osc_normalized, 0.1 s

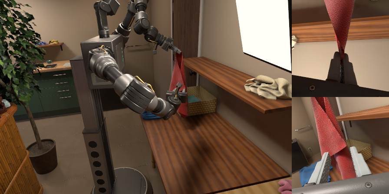R 491 -145 399, 31 95 -1, 95 -31 -3, 40. L 508 47 593, 83 5 -56, 7 98 19, 3. Base. Camera 354 -1197 822, -6 92 -40, 100 4 -6

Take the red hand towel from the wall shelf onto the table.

[0.047, 0.005, -0.022, 0.031, -0.002, 0.101, 0.28, 0.000, 0.000, 0.000, 0.000, 0.000, 0.000, 0.96, 0.000, 0.000, 0.000]
